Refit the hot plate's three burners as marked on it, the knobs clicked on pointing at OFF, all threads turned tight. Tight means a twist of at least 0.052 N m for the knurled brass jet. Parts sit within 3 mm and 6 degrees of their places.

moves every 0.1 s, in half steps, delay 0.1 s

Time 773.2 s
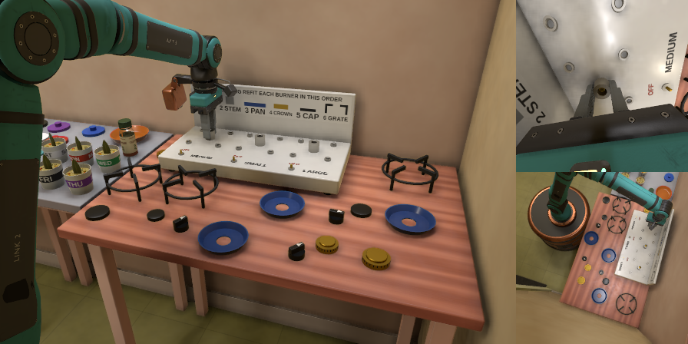C529 R460618516500600500469500405027

R500500498500500500540
R500500498500500500540
R500498496500500500540
R500496496500500500540
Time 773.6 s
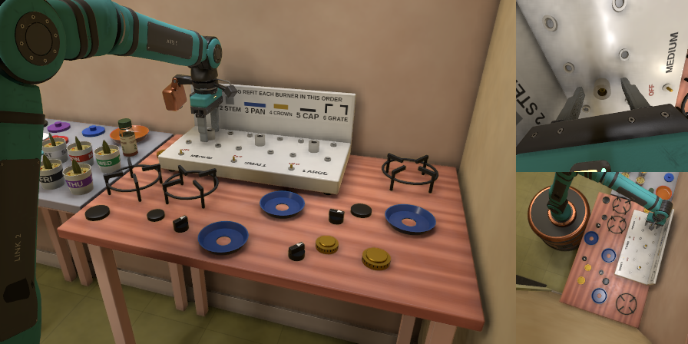C529 R460618516500600500469500405067

R500496496500500500537
hold
R500498498
R500490498
R500480498
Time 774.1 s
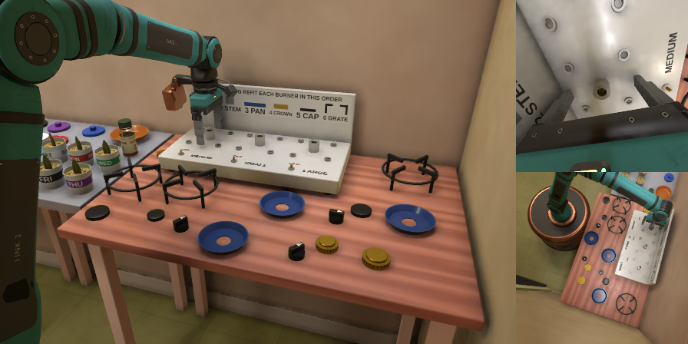C529 R460618515500600500469500405110

R502460492
R504442480502498500500
R508434452502496500500
R513442416502492500500
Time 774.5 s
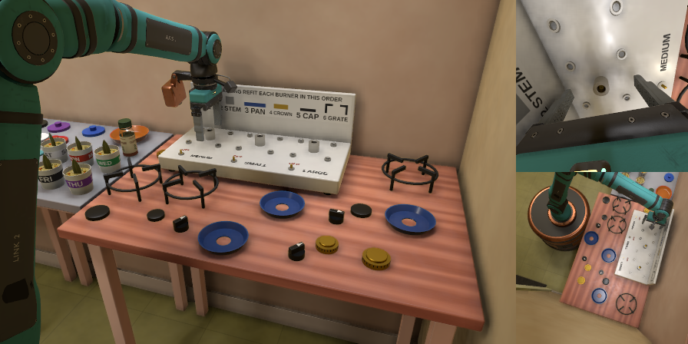C529 R460614515500600500469500405110

R519460384500490500500
R523480364500488500500
R523498356500486500500
R525508354500486500500
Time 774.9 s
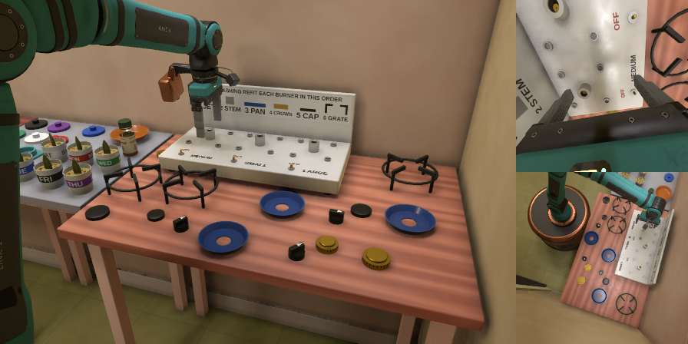C529 R463607500500600500474500404110

R523516354498486500500
R525518354498486500500
R523520352498486500500
R523518354500486500500
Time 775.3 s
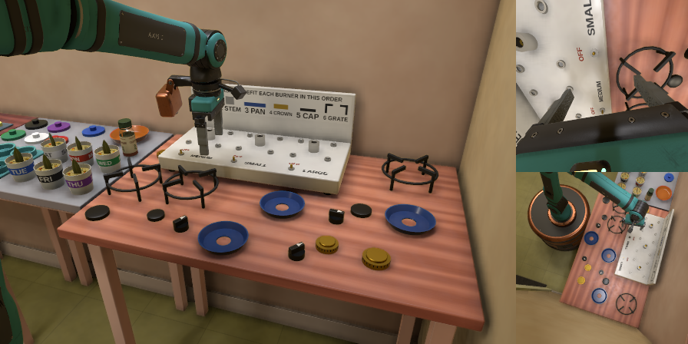C529 R466609477500600500481500402110

R523518354500486500500
R523518354500486500500
R525520352498486500500
R525520352498486500500
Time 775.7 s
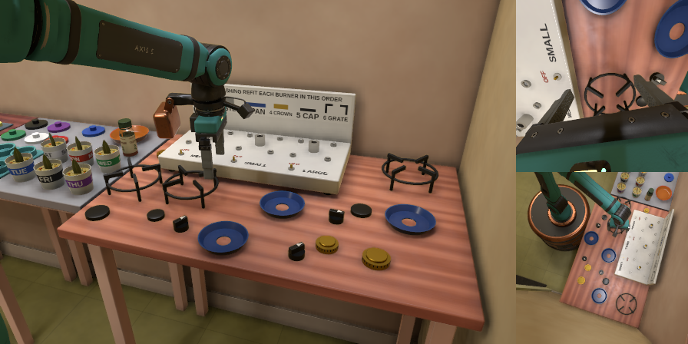C529 R470612455499600501489501401110

R525522354498486498500
R523524356498488498500
R521528364498488498500
R519532378498490500500
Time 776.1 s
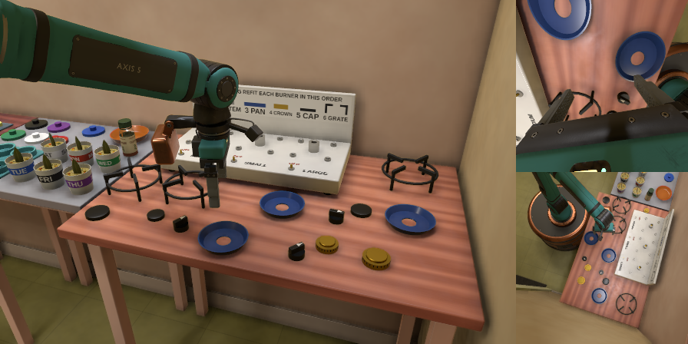C529 R474616432500600501497501400110

R515536402498492500500
R512538432
R506534460
R502526482
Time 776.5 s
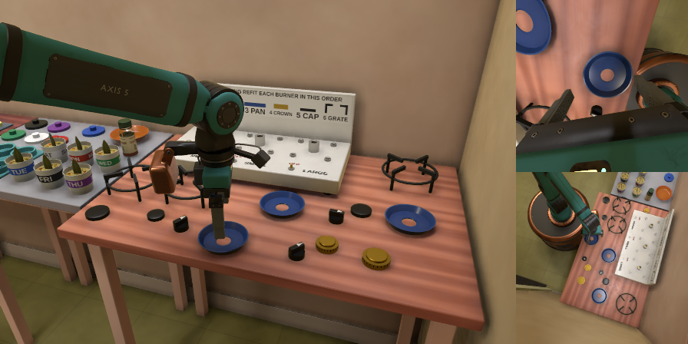C529 R477621415499600500502500400110

R500516494
hold
hold
hold
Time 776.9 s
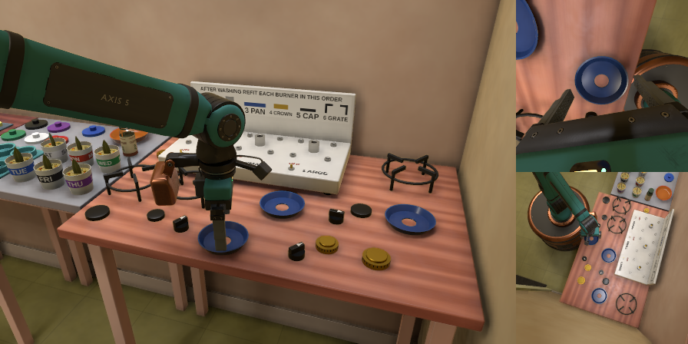C529 R478625413500600500502500400110

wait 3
R498500500
hold
hold
R498502500
R498508500
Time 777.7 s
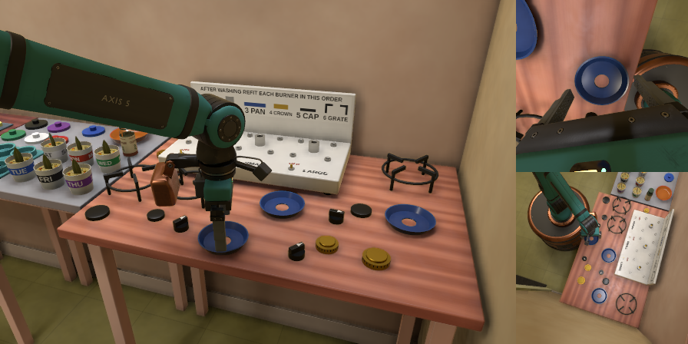C529 R477626413500600500502500400110

R498518500
R498524500
R498524498
R498518498
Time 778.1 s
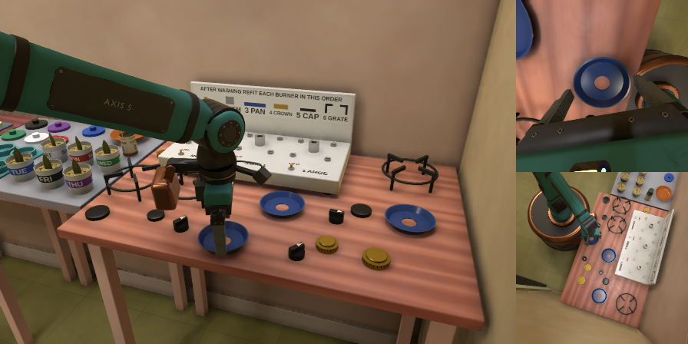C529 R477629413500600500502500400110

R498510498
hold
hold
hold
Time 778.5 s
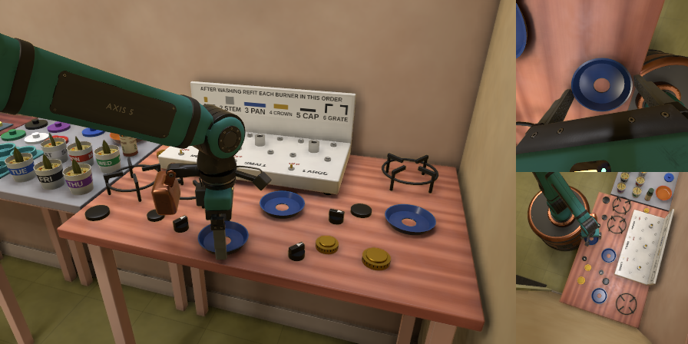C529 R477631413500600500502500400110

R498498500502500500497
hold
R500498500500500500497
R500498498
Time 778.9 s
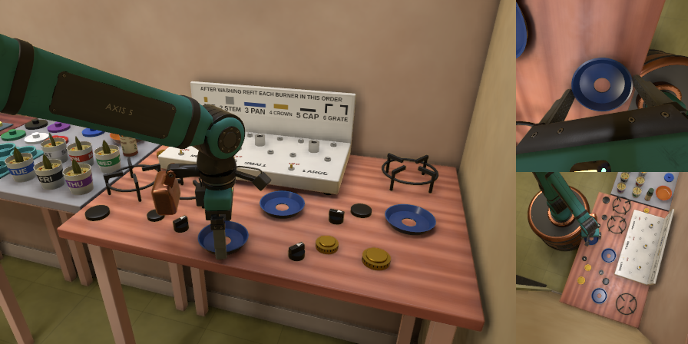C529 R477631413500600500502500400104

R500498498500500500497
hold
R498498498500500500497
hold
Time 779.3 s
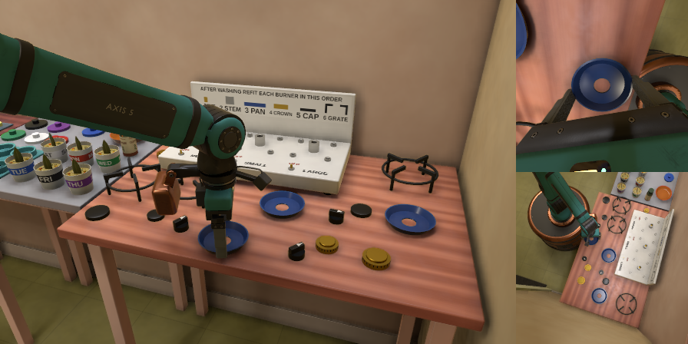C529 R477631413500600500502500400101

R498496500
R498488500
R500476504
R504462520502498500500
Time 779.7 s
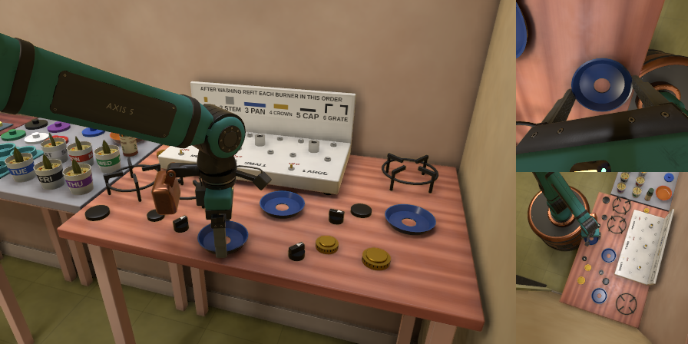C529 R477630413499600500502500400101

R508452544500496500500
R514446576500492500500
R521448604500488500500
R525452622500484500500
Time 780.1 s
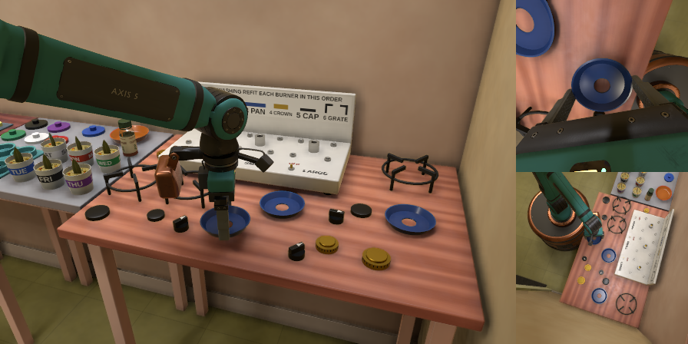C529 R479623420500600500504500400101

R527458632502484500500
R527462636502484500500
R527464638502484500500
R527464640500482498500
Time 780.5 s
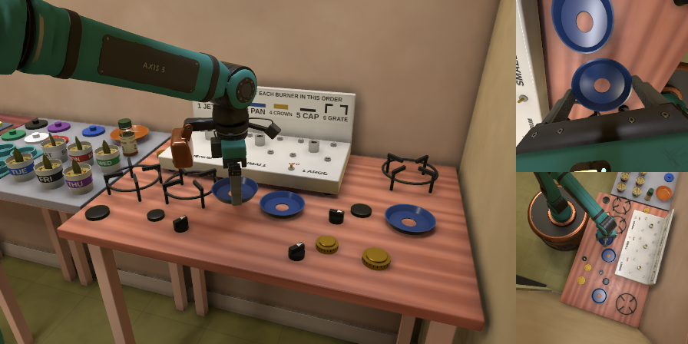C529 R483617441499600500513500401101

R527466640500482498500
R527466638500482500500
R527466638502484500500
R527466638502484500500
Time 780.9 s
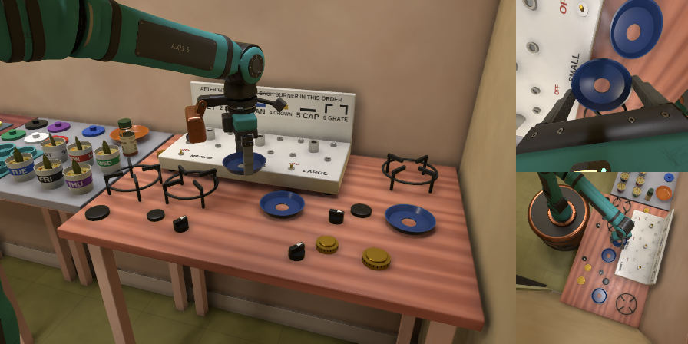C529 R487612463500600499522499403101

R527468638502484500500
R527470638502482500500
R527474636502484500500
R525482624502486500500
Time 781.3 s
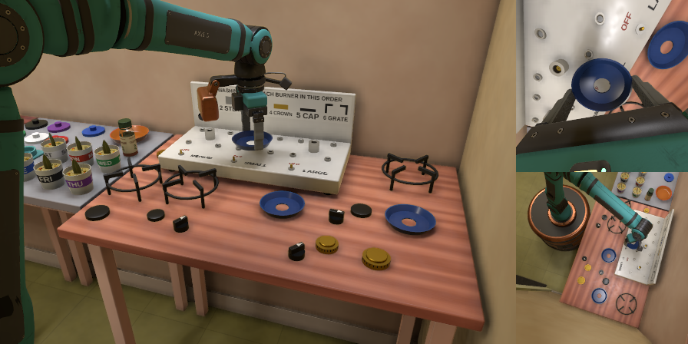C529 R492607485500600499531500405101

R521492608502488500500
R514506578
R508516552
R504520526
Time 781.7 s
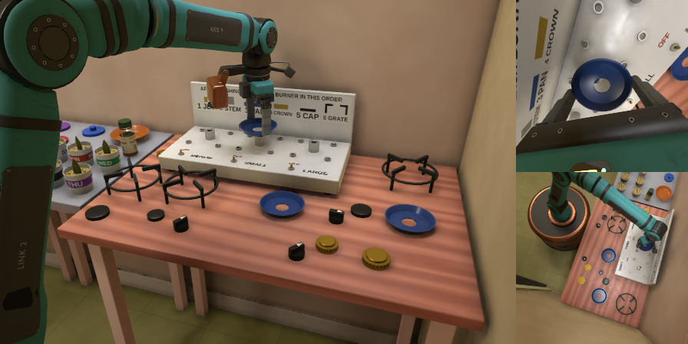C529 R495606502499600500537500407101

R502516510
hold
R500504498
hold
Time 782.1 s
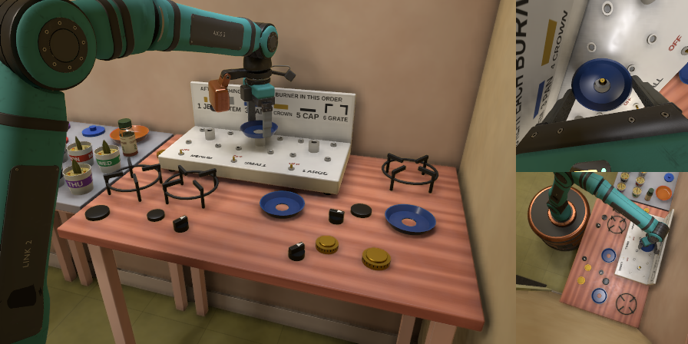C529 R496609504500600500537500407101

hold
hold
R500496498
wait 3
R500500498
R500504498
R500506498
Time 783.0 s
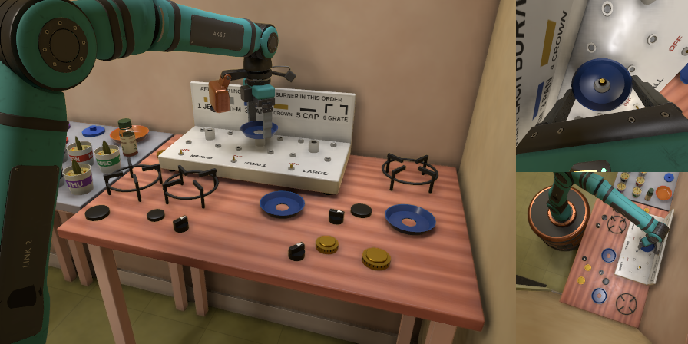C529 R496609504500600500537500407101

R500508498
R500508498
R500508498
R500506498
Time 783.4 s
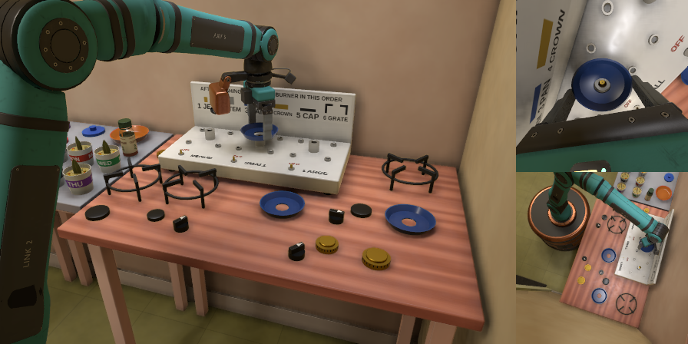C529 R496611504500600500537500407101

R500506498
R500510498
R500514498
R500518498
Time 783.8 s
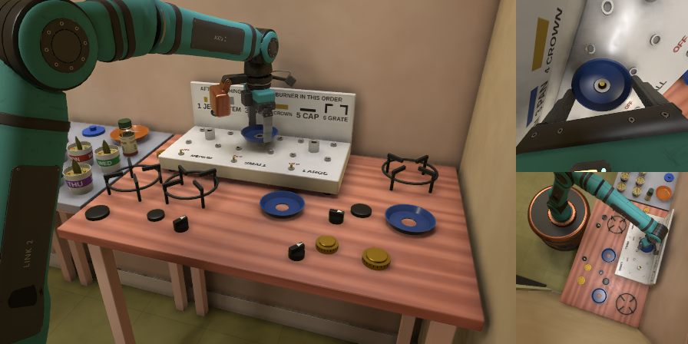C529 R496613504500600500537500407101

R500520498
R498520498
R498518498
R498514498
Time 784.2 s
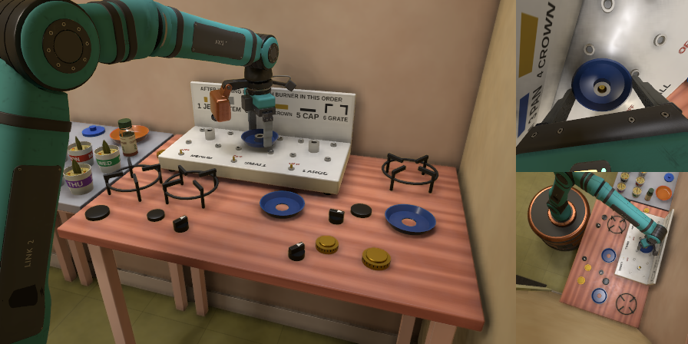C529 R496616504500600500537500407101

R500510498
hold
hold
R500502498500500500509
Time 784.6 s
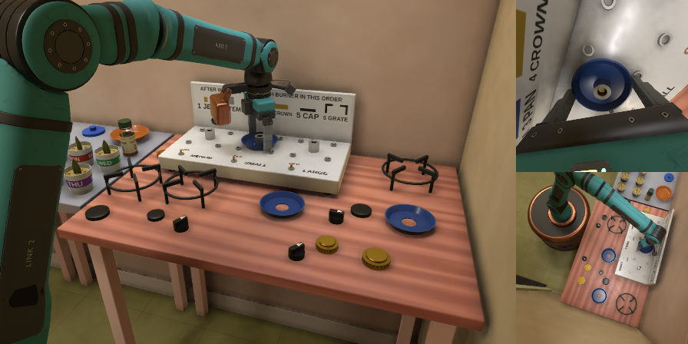C529 R496618504500600500537500407101

hold
hold
hold
R500496498
R500484498
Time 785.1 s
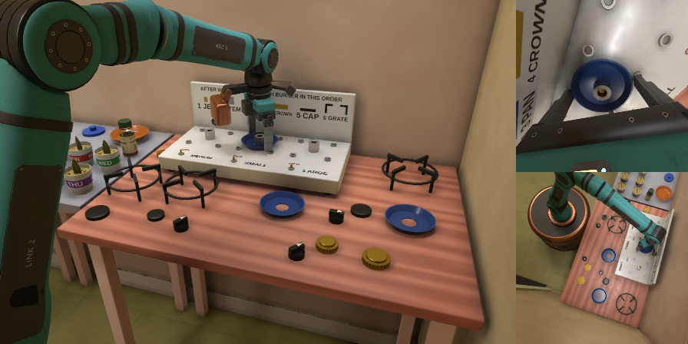C529 R496619504500600500537500407110

R502470496
R514452484
R534442466
R562446440
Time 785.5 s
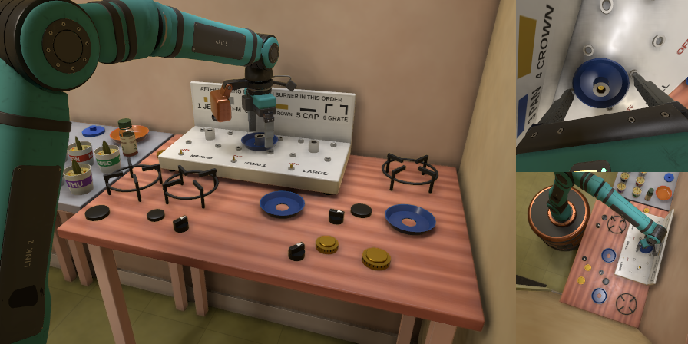C529 R497614503500600500537500407110

R584458417
R599478401
R605494395
R607506393
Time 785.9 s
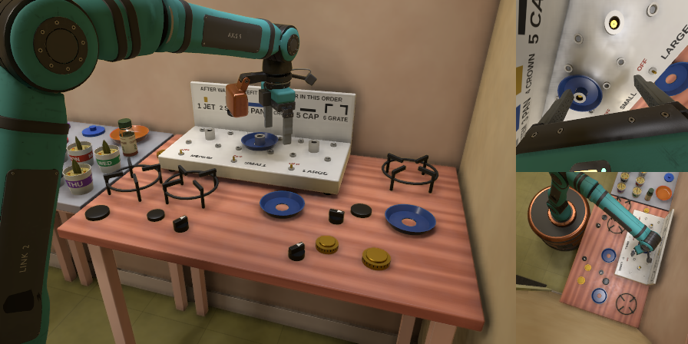C529 R510608491499600501537501407110

R609512393498502498500
R609514393498506498500
R609516393498512498500
R607516393500516500500
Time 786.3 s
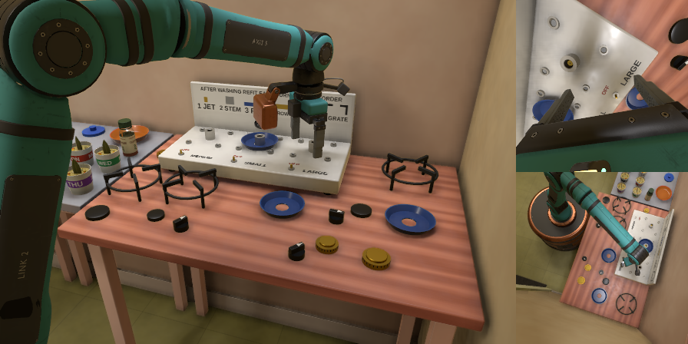C529 R527610474499600500536500407110

R607516393500516500500
R607516393500518500500
R607514393500516498500
R607514393498518498500
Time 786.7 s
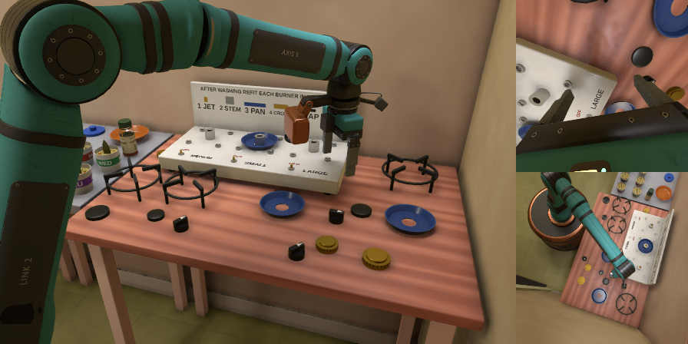C529 R544614458499600501527501404110

R607516393498518498500
R607518395498518498500
R605522397500516498500
R595524403500514498500
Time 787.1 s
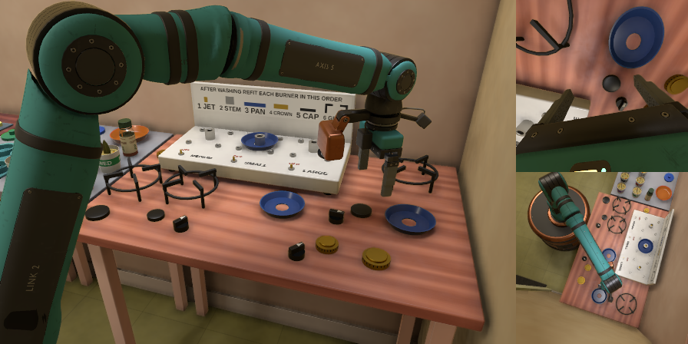C529 R561617441499600500518500402110

R583530415500514500500
R562534438
R540536460
R520530478
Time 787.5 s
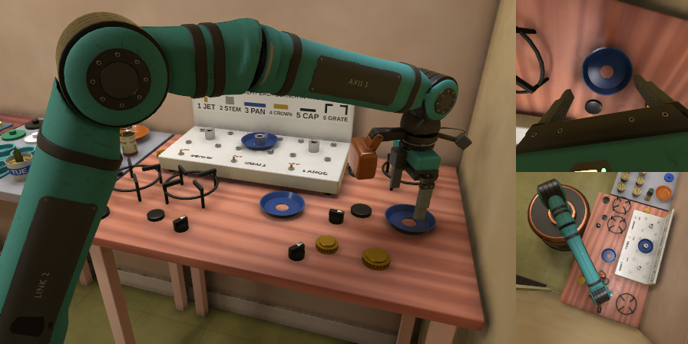C529 R574622428499600501511501401110

R506522490
hold
hold
R498500500
